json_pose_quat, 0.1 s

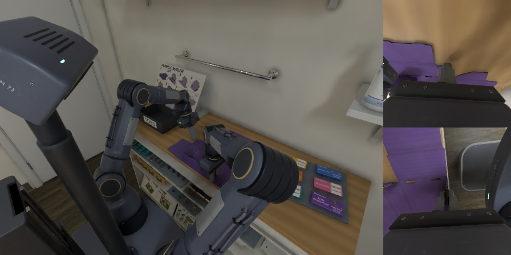R 378 -43 813, 0 0 -100, -100 0 0, 9. L 530 216 804, 0 -38 -93, 100 -1 1, 0. Base. Camera -38 -356 1433, 57 59 -58, 70 -71 -3
{"right": {"position": [0.378, -0.043, 0.813], "rotation": [0.000, 0.705, -0.709, 0.003], "gripper": 0.009}, "left": {"position": [0.530, 0.216, 0.804], "rotation": [0.137, 0.697, 0.691, -0.133], "gripper": 0.000}, "base": [0.000, 0.000, 0.000]}

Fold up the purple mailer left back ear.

{"right": {"position": [0.378, -0.045, 0.813], "rotation": [-0.010, 0.705, -0.709, -0.006], "gripper": 0.000}, "left": {"position": [0.529, 0.217, 0.804]}}
